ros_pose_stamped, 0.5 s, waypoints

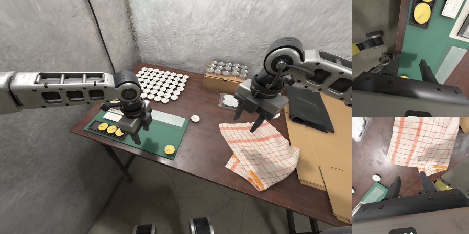R 378 -252 889, 0 0 -100, -85 -52 0, 50. L 417 84 812, 0 0 -100, 90 -43 0, 52. Base. Head -6 49. Camera 118 -8 1236, 66 -7 -75, -10 -100 0
right_pose: {position: {x: 0.3782, y: -0.2517, z: 0.8895}, orientation: {x: -0.873, y: 0.488, z: 0.002, w: 0.000}}
right_gripper: {position: 0.0504}
left_pose: {position: {x: 0.4171, y: 0.0835, z: 0.8124}, orientation: {x: -0.845, y: -0.534, z: -0.001, w: 0.000}}
left_gripper: {position: 0.0516}
base: {forward: 0.0000, left: 0.0000, turn_left: 0.000}
head: {pan: -0.099, tilt: 0.852}

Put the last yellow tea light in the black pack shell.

right_pose: {position: {x: 0.3782, y: -0.2517, z: 0.8893}, orientation: {x: -0.873, y: 0.488, z: 0.002, w: 0.000}}
left_pose: {position: {x: 0.3709, y: -0.0109, z: 0.8087}, orientation: {x: -0.846, y: -0.534, z: -0.001, w: -0.001}}
left_gripper: {position: 0.0506}
base: {forward: -0.0002, left: 0.0000, turn_left: 0.000}
